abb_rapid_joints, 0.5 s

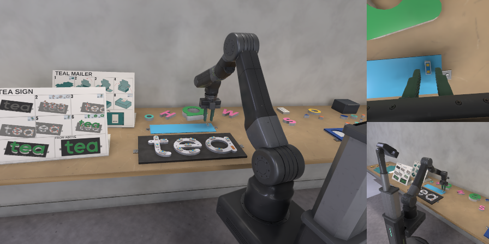R joints 5 51 67 0 62 10, 647 -118 44, 0 0 -100, -26 -97 0, 27. Torso joints 439. Base. Camera -324 547 586, 80 -42 -44, -43 -90 6
MoveAbsJ [5.0,50.6,67.5,-0.3,62.1,10.1], vmax, fine, tool0;
g_MoveTo 26.7;
Set_torso [439.5];
Set_base [0.0,0.0,0.0];

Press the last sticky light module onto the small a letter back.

MoveAbsJ [5.3,52.8,68.1,0.3,59.3,9.6], vmax, fine, tool0;
g_MoveTo 0.0;
Set_base [0.1,-0.1,0.0];
